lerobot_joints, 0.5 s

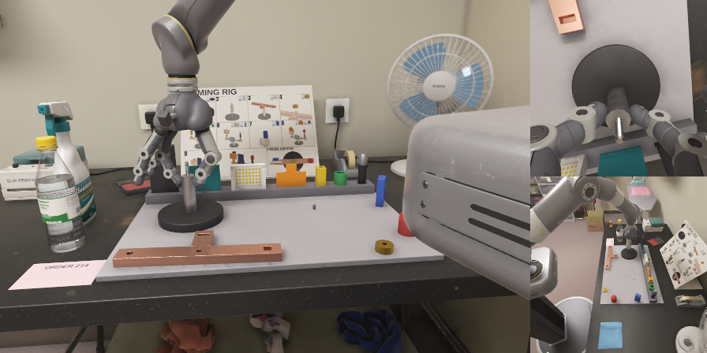R joints -4 54 24 79 -39 59 -36, 685 214 108, 2 3 -100, 60 80 4, 21, tips 0 -24 176, 30 97 175, 0 20 178, -30 101 173. Torso joints 752. Camera -33 357 330, 87 -39 -30, -42 -91 -2
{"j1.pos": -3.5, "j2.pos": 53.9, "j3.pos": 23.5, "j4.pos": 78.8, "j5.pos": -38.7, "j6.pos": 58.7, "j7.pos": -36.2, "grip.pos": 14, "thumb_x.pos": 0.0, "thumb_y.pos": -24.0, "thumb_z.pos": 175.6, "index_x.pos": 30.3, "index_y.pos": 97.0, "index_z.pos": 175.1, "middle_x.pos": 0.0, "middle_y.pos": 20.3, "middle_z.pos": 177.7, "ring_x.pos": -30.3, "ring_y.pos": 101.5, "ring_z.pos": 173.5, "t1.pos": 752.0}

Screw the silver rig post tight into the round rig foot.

{"j1.pos": -4.8, "j2.pos": 53.4, "j3.pos": 21.6, "j4.pos": 79.0, "j5.pos": -36.8, "j6.pos": 58.0, "j7.pos": -27.8, "grip.pos": 4, "thumb_x.pos": 0.0, "thumb_y.pos": -14.9, "thumb_z.pos": 173.0, "index_x.pos": 30.3, "index_y.pos": 94.4, "index_z.pos": 176.1, "middle_x.pos": 0.0, "middle_y.pos": 6.7, "middle_z.pos": 172.7, "ring_x.pos": -30.3, "ring_y.pos": 95.5, "ring_z.pos": 176.3, "t1.pos": 751.9}
